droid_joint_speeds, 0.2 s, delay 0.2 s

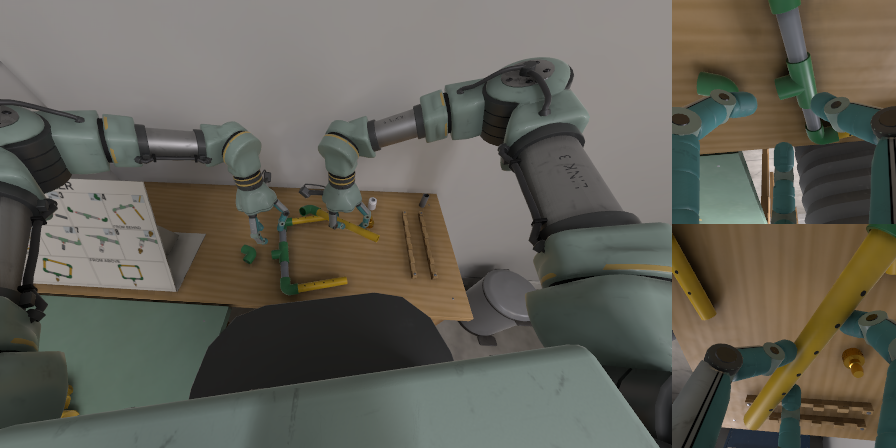R joints 100 19 -116 99 -100 81 -87, 462 -68 106, -11 -1 -99, 73 -67 -8, 56, tips 0 3 140, 42 31 147, -42 33 146. L joints 99 28 -117 95 -96 83 -36, 474 133 102, -19 -4 -98, 30 -95 -2, 48, tips 0 32 146, 28 -16 146, -27 -16 146. Torso joints 376. Base. Head -7 53. Camera 101 -9 602, 60 -7 -80, -12 -99 0

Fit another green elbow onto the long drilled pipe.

[-0.02, -0.01, 0.03, -0.11, 0.06, 0.10, 0.59, 0.71, 0.000, 0.000, 0.000, 0.000, 0.000, 0.000, 0.000, 0.000, 0.000, 0.09, 0.09, -0.16, 0.16, -0.04, -0.20, -0.56, 0.66, 0.000, 0.000, 0.000, 0.000, 0.000, 0.000, 0.000, 0.000, 0.000, 0.000, 0.000, 0.000, 0.00, 0.00, 0.00]
